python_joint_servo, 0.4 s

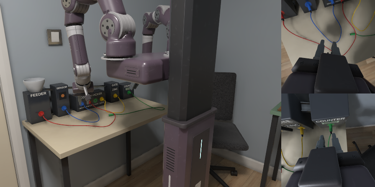R joints 20 59 24 91 -29 -28 5, 524 -307 100, 56 4 -83, 8 -100 1, 27. L joints 13 20 73 96 -34 -42 -9, 372 175 134, 50 -26 -82, -47 -88 -1, 27. Torso joints 802. Base. Camera -561 684 455, 69 -68 -26, -70 -71 0
right.servo_j([0.356, 1.030, 0.423, 1.581, -0.502, -0.495, 0.082])
right.gripper.move(0.027)
left.servo_j([0.226, 0.351, 1.274, 1.674, -0.586, -0.732, -0.164])
left.gripper.move(0.027)
torso.move(0.802)
base.move(0.000, 0.000, 0.000)

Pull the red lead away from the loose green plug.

right.servo_j([0.358, 0.955, 0.468, 1.708, -0.722, -0.585, 0.017])
left.servo_j([-0.161, 0.436, 1.346, 1.587, -0.362, -0.815, -0.144])
